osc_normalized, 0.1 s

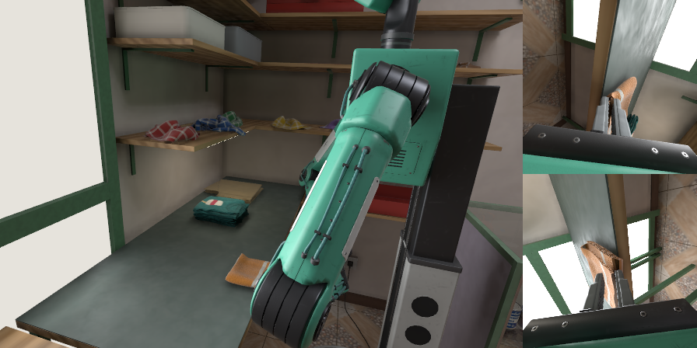R 303 36 831, 87 17 -46, -46 -2 -89, 18. L 307 144 824, 87 -14 -47, 47 2 88, 6. Base. Camera 125 858 1387, 28 -92 -28, -95 -31 5

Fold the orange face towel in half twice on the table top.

[-0.011, -0.003, -0.016, 0.016, 0.010, 0.000, 0.80, 0.000, 0.000, 0.000, 0.000, 0.000, 0.000, 0.90, 0.000, 0.000, 0.000]
